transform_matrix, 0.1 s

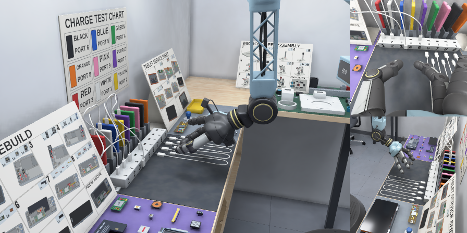R 683 79 102, 81 -17 -56, -20 -98 1, 27, tips 0 -26 176, 30 123 159, 0 24 178, -30 125 157. Base. Camera 640 1054 574, 7 -93 -36, -100 -8 1
matrix: 0.550 -0.203 0.810 0.683 -0.109 -0.979 -0.171 0.079 0.828 0.006 -0.561 0.102; gripper: 0.027; thumb: 0.000 -0.026 0.176; index: 0.030 0.123 0.159; middle: 0.000 0.024 0.178; ring: -0.030 0.125 0.157
base: 0.000 0.000 0.000

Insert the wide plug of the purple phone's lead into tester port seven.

matrix: 0.550 -0.203 0.810 0.692 -0.108 -0.979 -0.172 0.102 0.828 0.007 -0.561 0.095; index: 0.030 0.125 0.156; ring: -0.030 0.124 0.157
